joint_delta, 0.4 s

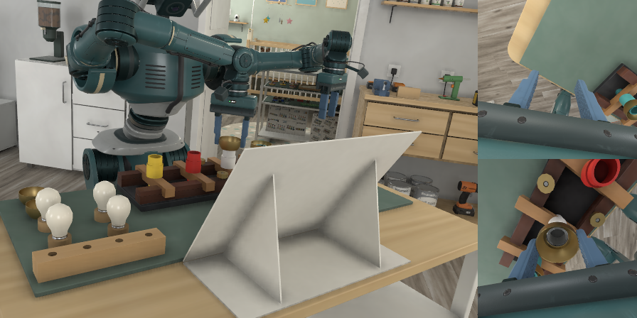R joints 112 8 -103 101 -70 77 -47, 368 38 133, 0 0 -100, -71 -71 0, 56. L joints 119 81 -101 114 -79 104 -127, 362 386 190, 0 0 -100, 34 -94 1, 56. Torso joints 316. Base. Camera 1290 -630 444, -76 58 -30, 58 81 10

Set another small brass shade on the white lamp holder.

R486497489504484487501490 B500500500
